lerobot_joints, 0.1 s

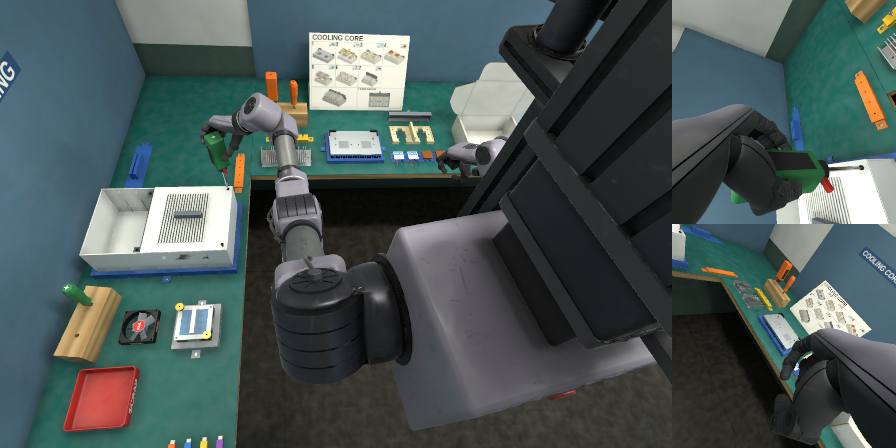R joints 9 13 115 24 -87 -11, 500 -290 283, 0 0 -100, 94 34 0, 8, tips 16 30 109, 22 63 110, 5 44 74, -11 40 66, -27 38 59. L joints 48 -4 41 -45 -68 21, 691 349 301, -20 49 -85, -94 -35 1, 35, tips 15 -22 124, 23 -73 126, 5 -72 125, -13 -72 121, -32 -68 109. Torso joints 698. Base. Camera -77 268 1067, 51 -20 -84, -24 -97 8
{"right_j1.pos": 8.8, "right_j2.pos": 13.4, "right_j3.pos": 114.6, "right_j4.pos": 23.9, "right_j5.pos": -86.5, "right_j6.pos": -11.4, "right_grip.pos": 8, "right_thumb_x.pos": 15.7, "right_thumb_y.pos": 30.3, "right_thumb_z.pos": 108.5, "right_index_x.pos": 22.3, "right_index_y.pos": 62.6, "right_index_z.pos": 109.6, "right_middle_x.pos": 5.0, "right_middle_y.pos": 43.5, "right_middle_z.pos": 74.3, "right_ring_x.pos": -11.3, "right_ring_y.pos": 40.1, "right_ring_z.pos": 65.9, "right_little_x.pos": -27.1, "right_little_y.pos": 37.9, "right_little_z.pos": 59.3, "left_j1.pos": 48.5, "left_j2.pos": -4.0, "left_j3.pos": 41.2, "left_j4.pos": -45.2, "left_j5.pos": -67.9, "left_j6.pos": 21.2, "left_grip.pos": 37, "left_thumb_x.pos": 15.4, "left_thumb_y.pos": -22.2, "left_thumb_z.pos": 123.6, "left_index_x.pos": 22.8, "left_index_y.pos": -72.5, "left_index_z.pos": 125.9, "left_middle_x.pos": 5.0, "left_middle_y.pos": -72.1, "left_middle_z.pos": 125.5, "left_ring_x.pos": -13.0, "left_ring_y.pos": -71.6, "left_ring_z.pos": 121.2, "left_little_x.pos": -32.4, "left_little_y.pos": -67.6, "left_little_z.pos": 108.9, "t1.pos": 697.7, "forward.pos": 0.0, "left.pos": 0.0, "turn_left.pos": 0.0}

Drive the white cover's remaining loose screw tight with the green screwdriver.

{"right_j1.pos": 8.7, "right_j2.pos": 13.3, "right_j3.pos": 114.5, "right_j4.pos": 23.9, "right_j5.pos": -86.5, "right_j6.pos": -11.4, "right_grip.pos": 8, "right_thumb_x.pos": 15.6, "right_thumb_y.pos": 30.5, "right_thumb_z.pos": 108.5, "right_index_x.pos": 22.5, "right_index_y.pos": 62.1, "right_index_z.pos": 109.6, "right_middle_x.pos": 5.0, "right_middle_y.pos": 43.5, "right_middle_z.pos": 74.4, "right_ring_x.pos": -11.4, "right_ring_y.pos": 40.4, "right_ring_z.pos": 65.6, "right_little_x.pos": -27.1, "right_little_y.pos": 37.9, "right_little_z.pos": 59.4, "left_j1.pos": 49.1, "left_j2.pos": -4.0, "left_j3.pos": 40.1, "left_j4.pos": -45.7, "left_j5.pos": -68.4, "left_j6.pos": 22.5, "left_grip.pos": 21, "left_thumb_x.pos": 21.9, "left_thumb_y.pos": -73.9, "left_thumb_z.pos": 97.2, "left_index_x.pos": 19.6, "left_index_y.pos": -40.1, "left_index_z.pos": 113.5, "left_middle_x.pos": 5.0, "left_middle_y.pos": -54.1, "left_middle_z.pos": 118.4, "left_ring_x.pos": -12.0, "left_ring_y.pos": -64.6, "left_ring_z.pos": 119.5, "left_little_x.pos": -32.8, "left_little_y.pos": -65.5, "left_little_z.pos": 108.6, "t1.pos": 697.8, "forward.pos": 0.0, "left.pos": 0.0, "turn_left.pos": 0.0}
